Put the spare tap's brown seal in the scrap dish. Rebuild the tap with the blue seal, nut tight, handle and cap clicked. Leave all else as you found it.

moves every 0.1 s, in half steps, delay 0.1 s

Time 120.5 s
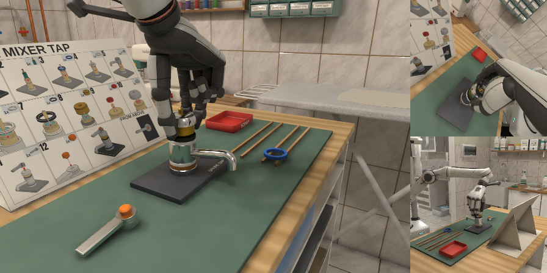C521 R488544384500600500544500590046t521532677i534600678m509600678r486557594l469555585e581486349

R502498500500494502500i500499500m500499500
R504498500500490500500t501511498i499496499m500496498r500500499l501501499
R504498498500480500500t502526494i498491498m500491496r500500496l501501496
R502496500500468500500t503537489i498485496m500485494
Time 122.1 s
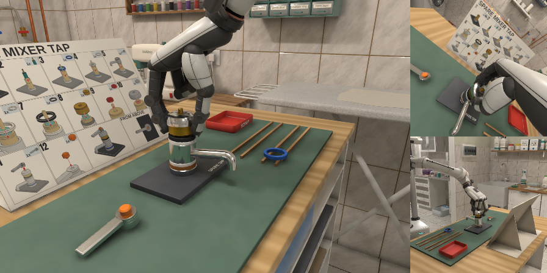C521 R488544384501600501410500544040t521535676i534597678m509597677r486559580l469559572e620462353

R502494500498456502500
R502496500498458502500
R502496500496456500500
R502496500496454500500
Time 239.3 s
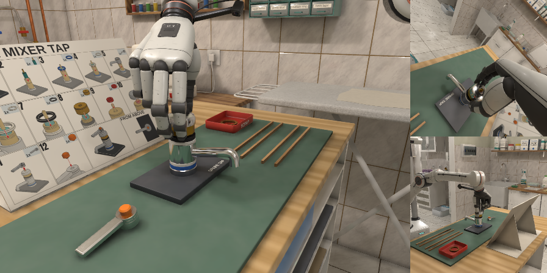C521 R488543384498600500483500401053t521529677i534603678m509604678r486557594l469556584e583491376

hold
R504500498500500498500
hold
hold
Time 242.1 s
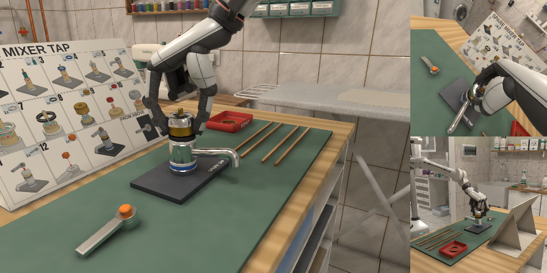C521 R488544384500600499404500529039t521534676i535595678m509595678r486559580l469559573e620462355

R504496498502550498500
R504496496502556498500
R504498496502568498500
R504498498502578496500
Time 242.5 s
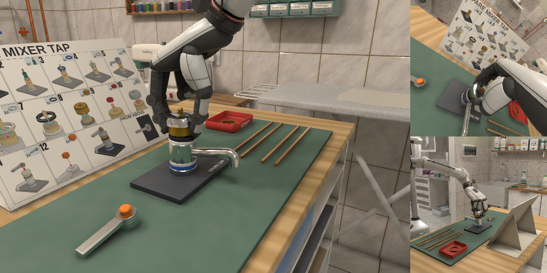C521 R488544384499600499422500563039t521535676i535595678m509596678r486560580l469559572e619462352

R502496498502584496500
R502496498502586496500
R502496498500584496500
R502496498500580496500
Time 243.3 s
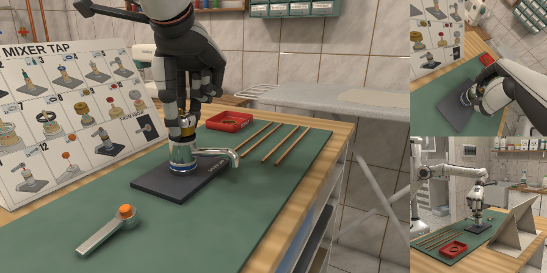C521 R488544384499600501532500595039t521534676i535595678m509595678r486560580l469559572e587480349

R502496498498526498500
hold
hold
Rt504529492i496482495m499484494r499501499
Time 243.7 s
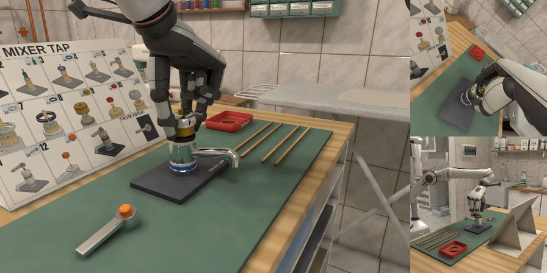C521 R488544384500600501551500586039t521535676i535595678m509595678r486560580l469559572e579489350

Rt502513497i498492498m500492497r500501500
R502496498498498500500t500499500i501500500m501500500r500499500
R502496498498496500500i501501500m500501500r500499500
R502496498500494500500t499499500i500501500m500502500
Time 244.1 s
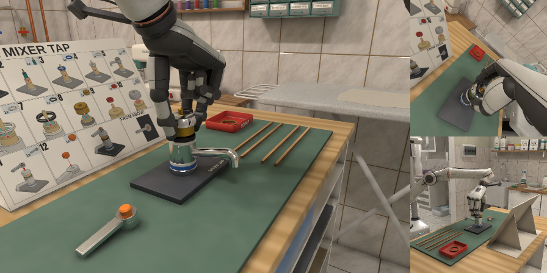C521 R488544384500600500551500586041t521534676i535596678m509596678r486560580l469559572e579489350

R502496498500492500500t500499500i499502500m500502500
R502498498500482502500t500496500i500503500m500503500
R504498500500466502500t500494500i499508499m500506499r500499506l501498505
R504496500500450500500t500497500i499506499m500506499r500499505l500498504
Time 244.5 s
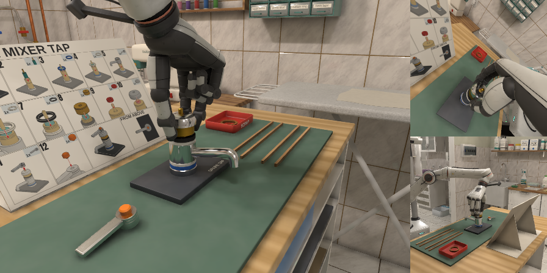C521 R488544384500600500544500590046t521531676i535599679m509600679r486560580l469559572e582486349

R504496500500436500500i499503499m500504499r500498510l501497508
R504496498500428502500t500501500i499499500m500501500
R504494498498424504500m500499500r500499506l500500504
R504494500498418504500r500500503l500500503
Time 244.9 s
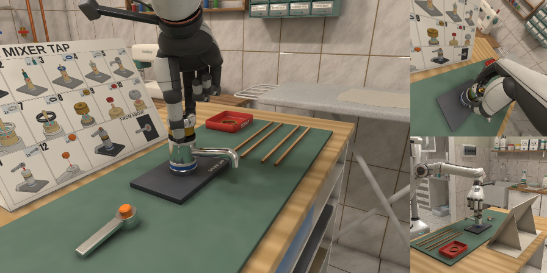C521 R488544384502600500499500600055t521528676i534604678m509605678r486557589l470556580e596473349

R504496500500416504500r500500503
R504496500500418504500l501500502
R504496500498420504500l501500502
R504494502498428504500
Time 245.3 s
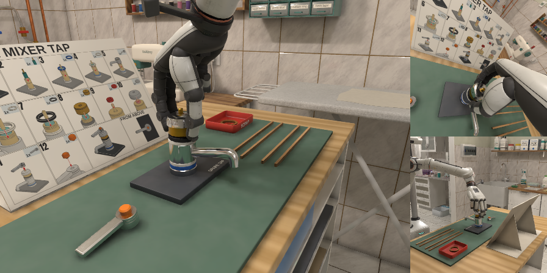C521 R488544384502600500440501580054t521529676i534603678m509604678r486557593l469556583e613464351

R504494502498440504500
R504496502498446504500
R504496504498452504500
R502496504498456504500
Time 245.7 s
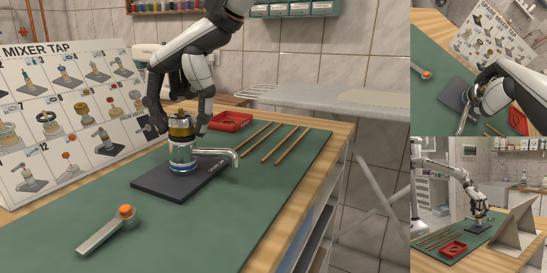C521 R488544384502600501409501542054t521529676i534603678m509604678r486557594l470556585e620462354

R502498502498458502500
R502498502498456502500
R504498502498454502500
R504498502498454502500
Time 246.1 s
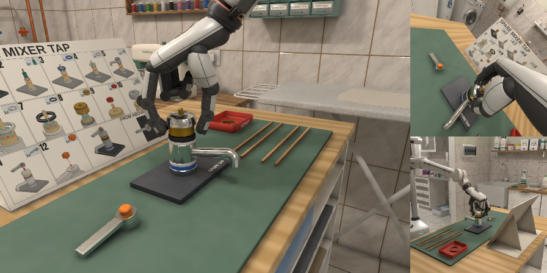C521 R488544384501600501400501508054t521529676i534603678m509604678r486557594l470556585e619462356

R502498502498452500500
R502498502496446500500
R502498502496440500500
R502498502496436500500
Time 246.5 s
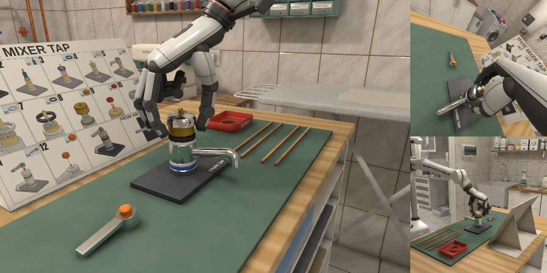C521 R488544384500600501404501470054t521529676i534603678m509604678r486557594l470556585e614465361

R502498502498430500500
R502498502498426500500
R502498500496424498500
R502500502496426498500
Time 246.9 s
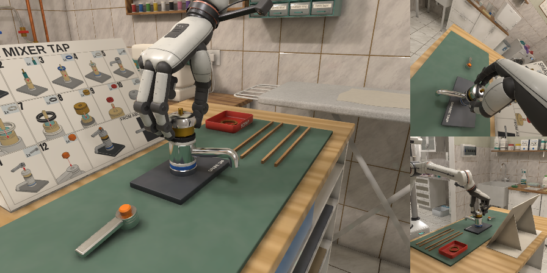C521 R488544384499600501432500426054t521529676i534603678m509604678r486557594l470556585e601473369

R502500502498430498500
R504498500498440496500
R504498498498456496500
R504500500498474496500
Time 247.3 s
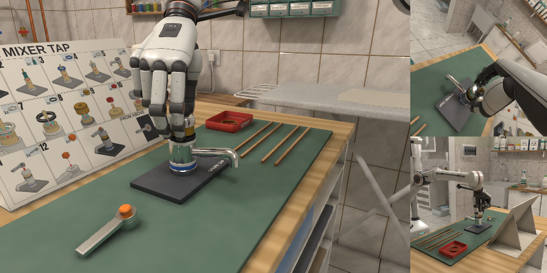C521 R488543384498600501479500402054t521529676i534603678m509604678r486557594l470556585e585488375

R504500500500488496500
hold
hold
hold
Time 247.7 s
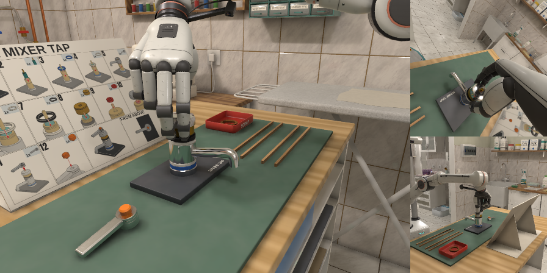C521 R488544384499600500491500400054t521529676i534603678m509604678r486557594l470556585e580495377

Rt500504500i500496500m500496500
R502498500500502500500
R502498500500504500500t500504500i500496500m500496500
R504498500498504500500t500499500i500496500m500496500
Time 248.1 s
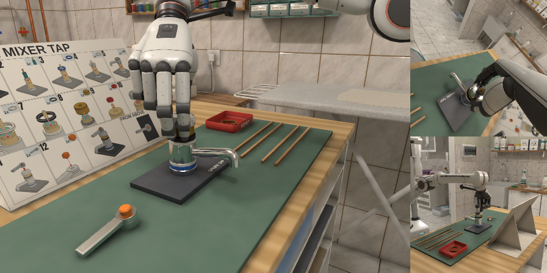C521 R488544384500600500490500400048t521531676i534600678m509601678r486557594l470556585e580495377

R504498498498508500500i500496500m500496500
R504498498500512500500i500501500m500496500
R504496500502522502500i500501500m500496500
R504496502500534502500m500499500
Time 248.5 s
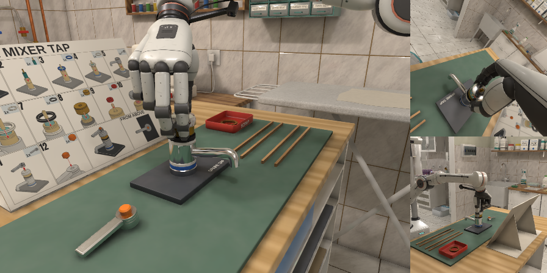C521 R488544384501600500484500401046t521530676i534598678m509597678r486557594l470556585e582493376

R504496500500550502500t501512498i499493499m500495498r500500498l500500498
R504498502502564502500t502525495i499487497m499489496r500500496l500500496
R504496500502572502500t503534491i498483496m499484494r500500496l501500496
R504496500502576504500t504532491m499484494r500500496l501501496
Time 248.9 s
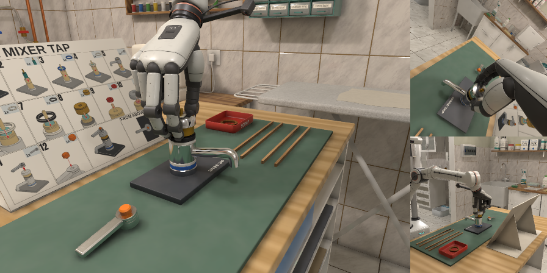C521 R488544384502600500450501413041t520533676i533596678m509596678r486557592l470556583e593480372

R504496498502574504500t504533491i498483496m500483494r500500496l501501496
R504496498502570504500m500483494r500500496
R504496498502564504500t505533491r500501496l500501497
R504496498504560502500r500501496l500501497
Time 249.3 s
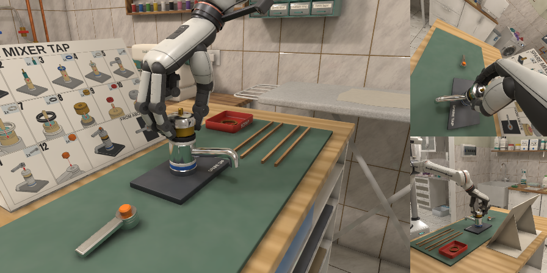C521 R488544384501600499412501453040t520534676i534595678m509595677r486557587l470557578e609468364

R504496498504556502500
R504498498502552502500i497483495r499501496l500501497
R504496498502548500500
R504496498504544500500
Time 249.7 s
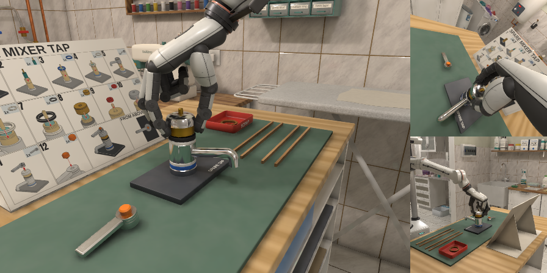C521 R488544384500600499400500496039t520534676i534595678m509596678r486558582l470558575e617463358

R504498498504544500500r500502499l500501499
R504498498502542500500
R504498496502544498500
R504498496502546498500t506533490r499502499
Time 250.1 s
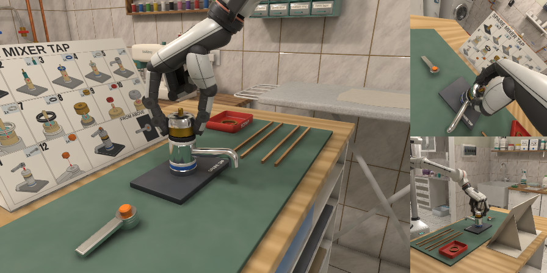C521 R488544385500600499404500529039t520534676i534595678m509596678r486559580l469559573e620462355

R504498496502550498500
R504498496502556498500
R502498496502568498500
R502498498502578498500
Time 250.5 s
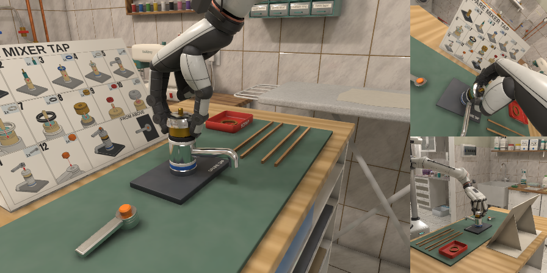C521 R488544385499600499422500563039t521535676i534596678m509596678r485561580l469560572e619462352

R502498498502584498500
R502498498502586496500
R500498498502584496500
R500498498502582496500
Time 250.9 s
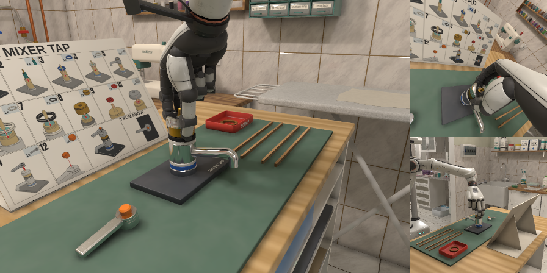C521 R489544385498600499474500597039t522535676i534596678m509596678r485561580l469560572e606467350

R500496498500574496500
R500496500500570496500
R502496500500558498500
R502496500500542498500
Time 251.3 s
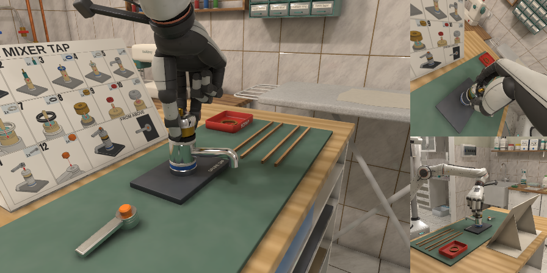C521 R489544384499600500532500595039t521535676i534596678m509596678r485561580l469560572e587481349

R502498498498524498500
R502498498498510498500
hold
R502496498500500500500
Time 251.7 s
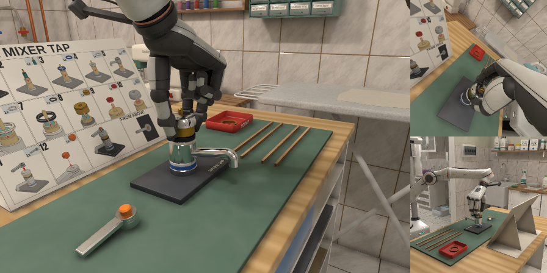C521 R489544384500600500551500586039t522535676i534596678m509596678r485561580l469560572e579489350

hold
Rt503532491i497481495
Rt503529492i497483495m499484494
Rt501513497i499492498m500493498
R502496500500498500500t501500500i501500500m501500500
Rt500499500i500501500m500501500
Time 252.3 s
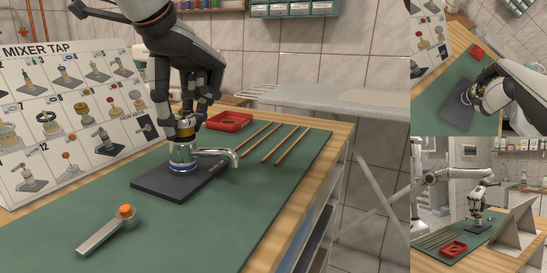C521 R488544384500600500552500586040t521535676i534596678m508596678r485561580l469560572e579489350

R502498498500496500500t500499500i500502500m500502500
R502498498500496500500t500499500i499502500m500502500
R502498500500494500500t500497500i500503500m500503500
R502498500500484500500t500495500i499506499m500506499r500497504l501497504
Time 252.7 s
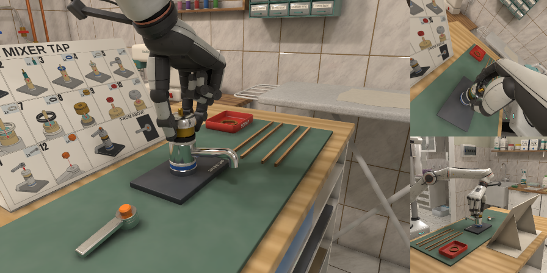C521 R488544384500600500550500587045t521532676i534599678m509599678r485561580l469560572e580488350

R504498498500472502500t500497500i500505500r500497509l500498504
R504496500500456502500i500502500m500503500r500498506l501497508
R504494500500440502500r500499504l501499504
R504496500500428502500m500499500r500500503
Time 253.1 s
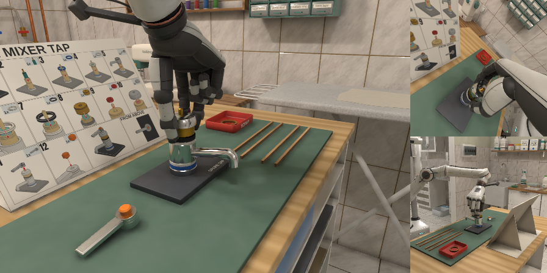C521 R488545384501600500530500596054t521529676i534604678m509604678r486558587l469557577e587481349

R504496498500420502500l500500502
R504496500498418502500r500500503
R504494500498414504500r500500503l500500502
R504494500500416504500r500500503l501500502
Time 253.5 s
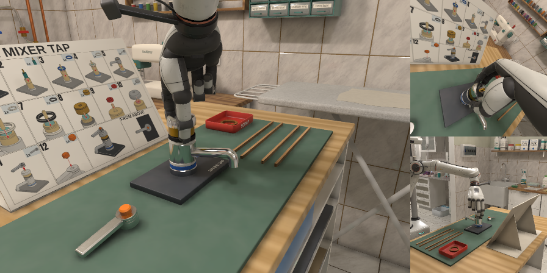C521 R488545384502600500471501596053t521529676i534604678m509604678r486558590l469556581e604468350

R504496498500420504500r500500503l501500502
R504496500498428504500l501500502
R504494504498438504500l501499502
R504496504498446504500
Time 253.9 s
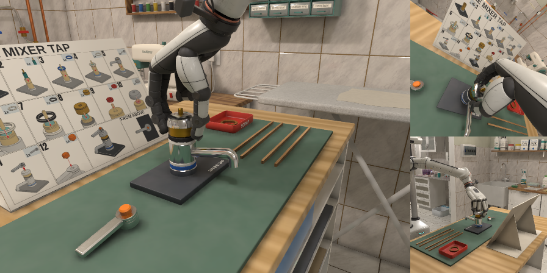C521 R488545384502600501421501562053t521529676i534603678m509604678r486558593l470556584e617463352

R504498502498452504500
R502496502498456504500
R502496502498456502500
R502498502498456502500
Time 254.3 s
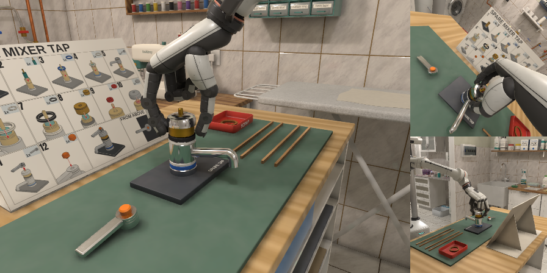C521 R488544384501600501404501527053t521529676i534603678m509604678r486557594l470555585e620462355

R504498502496456502500
R504498502496454502500
R502498502498450500500
R502498502498446500500
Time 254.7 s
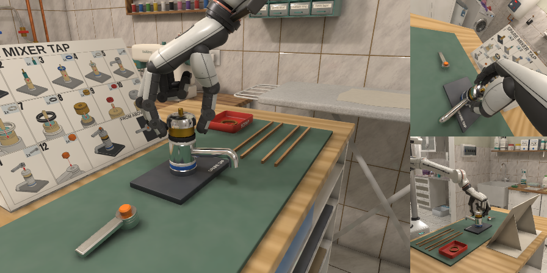C521 R488544384500600501400500493053t521529676i534604678m509604678r486557594l470555585e618463358

R502496502496442500500
R502498502496438500500
R502498502496432500500
R502498502498428500500
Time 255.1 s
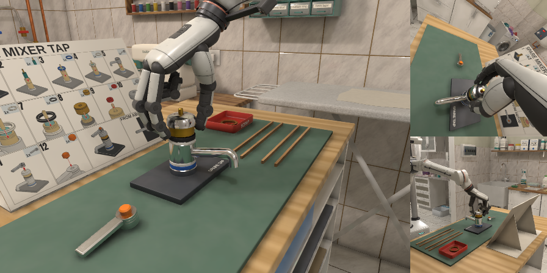C521 R488544384500600501413501451053t521529676i534603678m509604678r486557594l470555585e609468364

R502498502498426500500
R504500502496424498500
R504500500496428496500
R502500500498438496500
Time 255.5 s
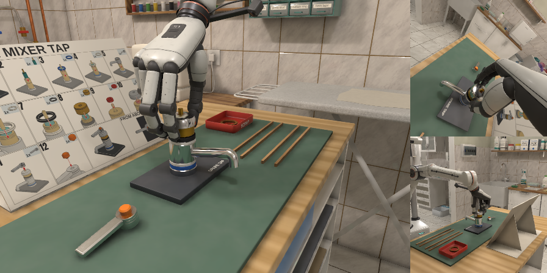C521 R488544384498600501454500411053t521529676i534603678m509604678r486557594l470555585e594479372

R502498498498452496500
R502500498498470496500
R504500500498486498500
hold
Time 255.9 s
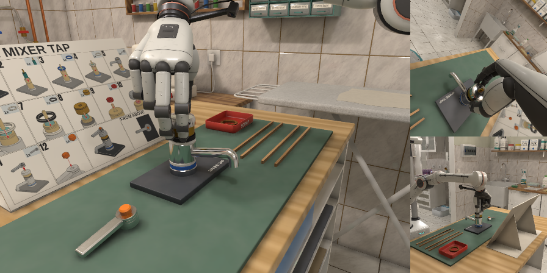C521 R488544384499600500489500401053t521529676i534603678m509604678r486557594l470555585e581494377

R504498500500500498500
hold
hold
R504498500t500504500i500495500m500496500
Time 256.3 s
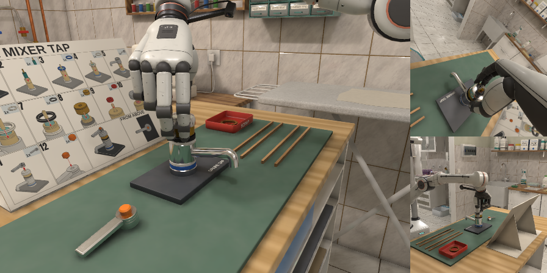C521 R488544384500600500491500400053t521529676i534603678m509604678r486557594l470555585e580495377

R504498500500502500500m500495500
R504498500500504500500t500504500i500495500
R504498500500504500500t500504500i500495500m500495500
R502498500500506500500t500499500i500494500m500495500
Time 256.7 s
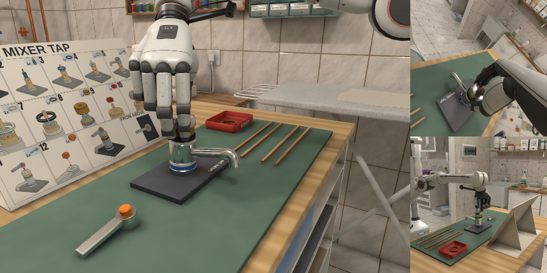C521 R488544384500600500489500401046t521532676i534599678m509599678r486557594l470555585e580495377

R502498500500512500500i500499500
R504498500500522500500t501507499i499496499m500498499l500500499
R504498502500534502500t502522495i498491497m500494497r500500496l500501497
R504498502502552502500t503534491i498484496m500488495l501500496
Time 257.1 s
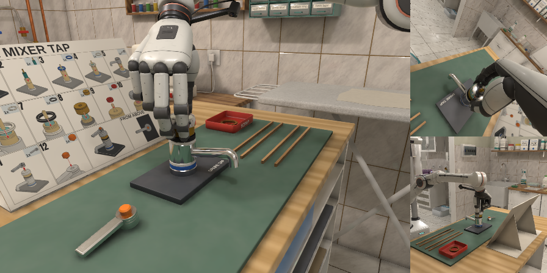C521 R488544384501600500479500402044t521531676i534597678m509596678r486557594l470555585e583491376

R504496500502564502500t504535490i498483495m499485494r500500496l501501496
R504496498502572502500i497482495r500500496l501501496
R504496498502576504500r500500496l501501496
R504496498502574504500m500485495r500501496
